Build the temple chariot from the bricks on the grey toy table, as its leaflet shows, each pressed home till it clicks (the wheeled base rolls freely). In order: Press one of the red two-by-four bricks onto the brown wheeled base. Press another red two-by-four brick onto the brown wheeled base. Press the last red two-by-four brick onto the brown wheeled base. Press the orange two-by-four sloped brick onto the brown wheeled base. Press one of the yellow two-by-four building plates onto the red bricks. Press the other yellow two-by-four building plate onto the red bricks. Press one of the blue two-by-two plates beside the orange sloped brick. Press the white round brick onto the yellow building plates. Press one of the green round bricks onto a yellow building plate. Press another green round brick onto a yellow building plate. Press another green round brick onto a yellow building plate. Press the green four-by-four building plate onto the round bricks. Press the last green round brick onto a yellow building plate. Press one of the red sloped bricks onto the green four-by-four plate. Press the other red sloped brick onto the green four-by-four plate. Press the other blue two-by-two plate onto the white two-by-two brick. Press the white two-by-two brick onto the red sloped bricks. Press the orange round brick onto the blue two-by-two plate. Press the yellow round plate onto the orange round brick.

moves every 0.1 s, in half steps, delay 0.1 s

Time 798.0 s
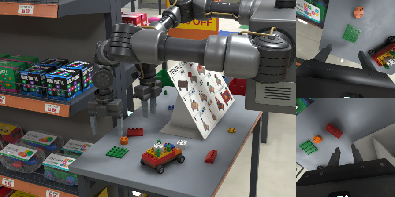C522 R495675642500600499567500574035e533578682 L459674599500600500596500472084e484579549

R505506614500540500500 L519548522500520500500
R509506612500540500500 L511540511500516500500
R513506611500540500500 L503524503
R515506610501540502500
R517506611501540502500e548502552
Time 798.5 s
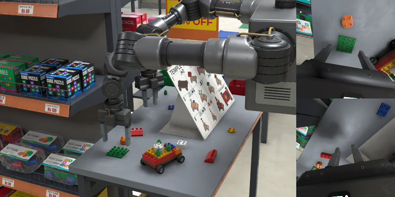C522 R496677671500600500589500546035e543580699 L465686605500600499590500457084e486586555

R517506611502540499500e541500544
R519504611502540499500
R520502608500540500500
R527508608500540500500
R527506608500540500500
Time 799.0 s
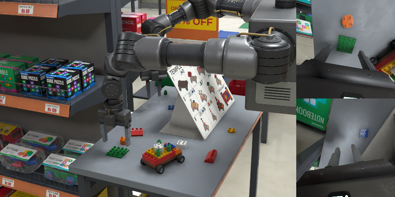C522 R501678699500600500599500513035e555582711 L465686605500600500591500458084e486586555

R529506609500540500500
R529506607500540500500
R531506608502540499500
R533510607502538499500
R529514596503534501500
